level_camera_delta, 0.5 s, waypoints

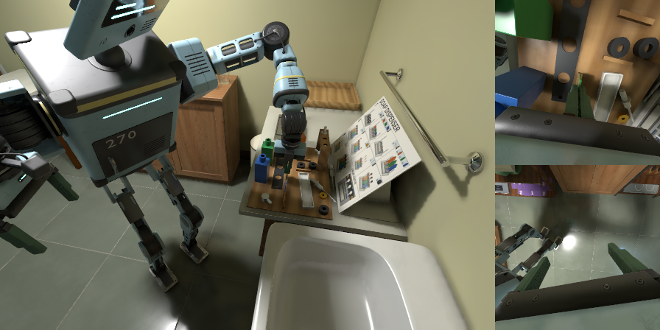R -374 361 274, 16 99 2, 8 1 -100, 110. L 147 598 681, 0 100 -1, 98 0 -21, 2. Base. Camera 657, -1 64 77, 100 1 0

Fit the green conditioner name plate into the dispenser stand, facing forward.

R500500500 L531406659505500497498 B500500500
